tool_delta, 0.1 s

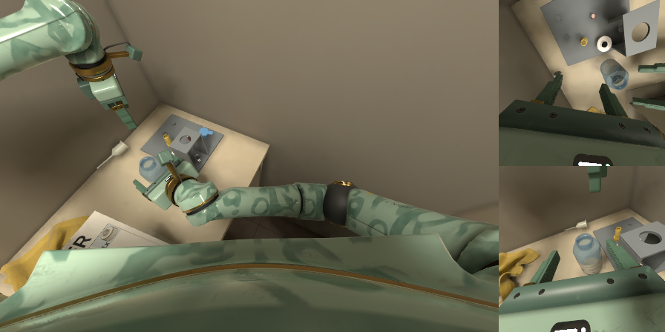R -248 444 223, -75 38 54, 59 1 81, 88. L -322 381 357, -7 100 -2, 52 2 -86, 70. Base. Camera 587, 0 88 47, 100 0 0

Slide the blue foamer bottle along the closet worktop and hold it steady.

R466505511502497502500 L488477539507481483471 B500500500
